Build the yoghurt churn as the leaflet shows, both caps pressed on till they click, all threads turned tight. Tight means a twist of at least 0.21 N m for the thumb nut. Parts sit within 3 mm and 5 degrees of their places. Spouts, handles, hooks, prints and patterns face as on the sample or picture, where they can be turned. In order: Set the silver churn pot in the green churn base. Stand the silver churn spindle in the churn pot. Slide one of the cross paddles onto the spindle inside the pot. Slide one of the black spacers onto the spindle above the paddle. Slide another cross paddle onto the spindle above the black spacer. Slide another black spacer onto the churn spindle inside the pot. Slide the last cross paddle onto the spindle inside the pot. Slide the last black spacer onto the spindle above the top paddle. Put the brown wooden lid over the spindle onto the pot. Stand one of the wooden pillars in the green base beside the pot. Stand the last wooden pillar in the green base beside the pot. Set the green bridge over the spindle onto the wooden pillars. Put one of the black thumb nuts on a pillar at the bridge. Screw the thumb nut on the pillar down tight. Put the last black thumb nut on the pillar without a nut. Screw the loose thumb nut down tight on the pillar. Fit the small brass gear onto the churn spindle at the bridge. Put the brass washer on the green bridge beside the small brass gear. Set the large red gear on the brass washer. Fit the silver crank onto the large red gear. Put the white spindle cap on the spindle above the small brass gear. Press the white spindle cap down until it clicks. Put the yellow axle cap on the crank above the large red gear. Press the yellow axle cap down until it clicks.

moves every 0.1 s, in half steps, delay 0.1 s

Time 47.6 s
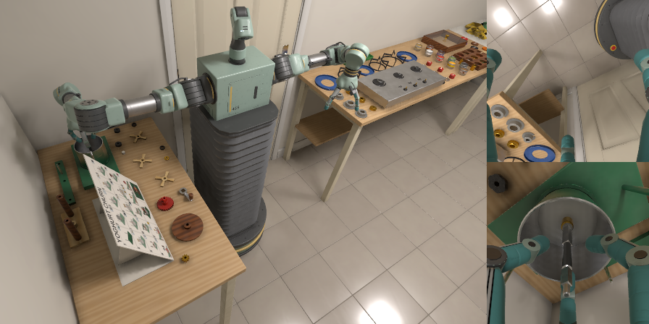C548 R347743491500600500447500415046t500469647i526515646m473516647e392665441 L628709543500600500415500447142t500582647i571459647m429459647e631682605

R499474502
R499446502
R499414502
R502394501
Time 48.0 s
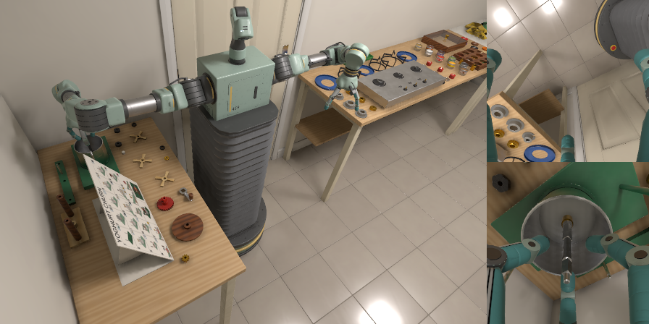C548 R347739491500600500447500415046t500469647i527515646m473516647e393665441 L628709543500600500415500447142t500582647i571459647m429459647e631682605

R513398497
R527420491
R547454480
R559482473
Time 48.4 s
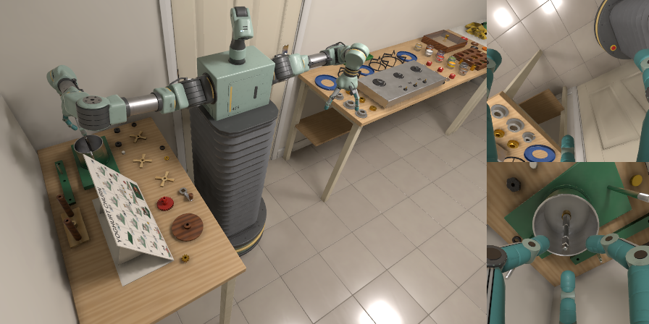C548 R350724490500600500447500415046t500469647i527515646m473516647e396660438 L628709543500600500415500447142t500582647i571459647m429459647e631682605

R564502470e549466466
R555508473
R535506485
R516502494
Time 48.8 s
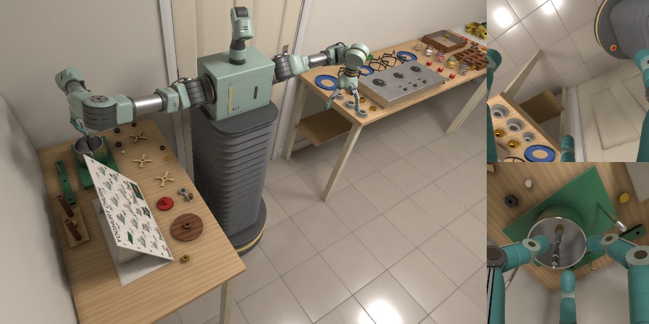C548 R360723485500600500447500415046t500469647i527515646m473516647e403655433 L628709543500600500415500447142t500582647i571459647m429459647e631682605

hold
hold
hold
hold
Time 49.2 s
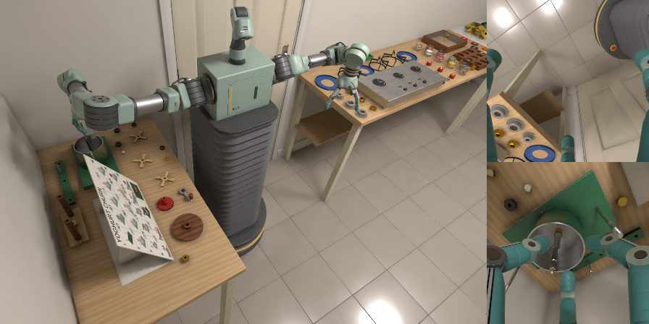C548 R361724485500600500447500415046t500469647i527515646m473516647e405654432 L628709543500600499415500447142t500582647i571459647m429459647e631682605

B502504493
B507512478
B514522458
B520530443
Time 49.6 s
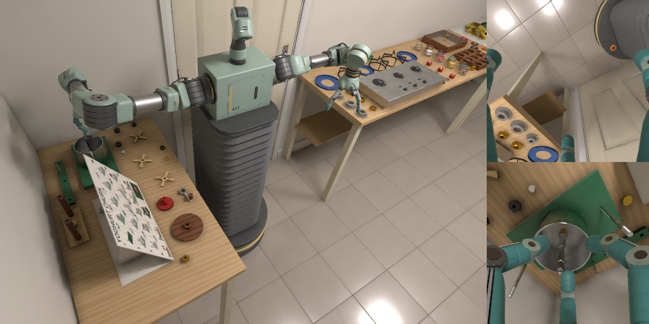C548 R361724490501600501444501417046t500469647i527515646m473516647e405654434 L630708539501600500413500450142t500582647i571459647m429459647e634682603

B523534435
B523534436
B520529444
B514521459
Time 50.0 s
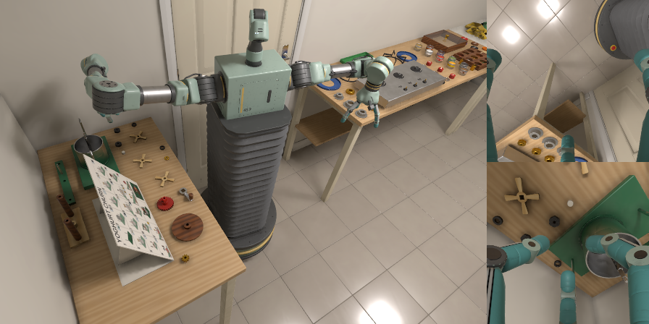C548 R373723513500600500431500428046t500469647i527515646m473516647e404654450 L647709516499600500406499465142t500582647i571459647m429459647e658682579

B507510479
B503507486
B503514476
B507526456
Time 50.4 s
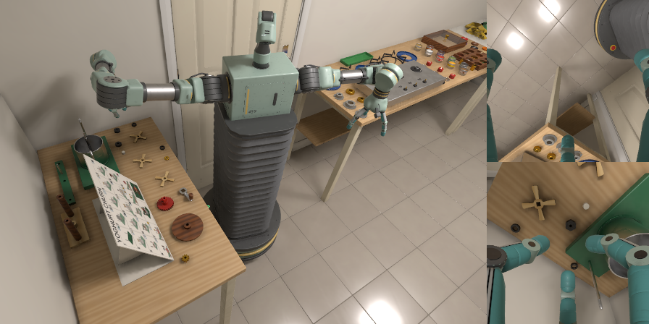C548 R376724522500600500426500433046t500469647i527515646m473516647e404654459 L649708506500600500404500472142t500582647i571459647m429459647e669682566

B511535441
B514540435
B513539437
B511533447
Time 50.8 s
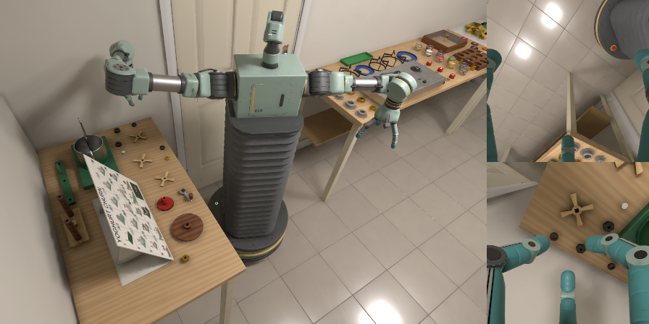C548 R392723546500600500416500445046t500469647i527515646m473516647e408653476 L659709487499600499401499487142t500582647i571459647m429459647e684683546

B507522462
B503510481
hold
hold
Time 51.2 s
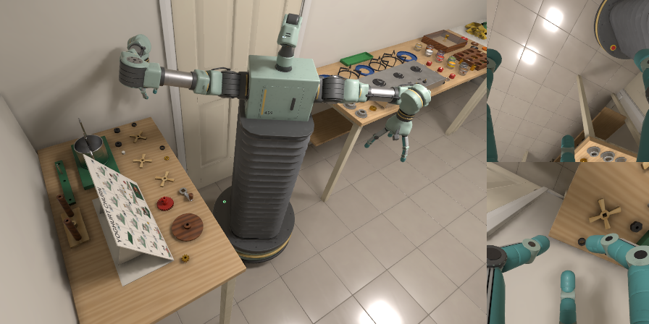C548 R401723557500600500412500453046t500469647i527515646m473516647e412654490 L662709474500600500400500496142t500582647i571459647m429459647e695682526

hold
hold
hold
hold
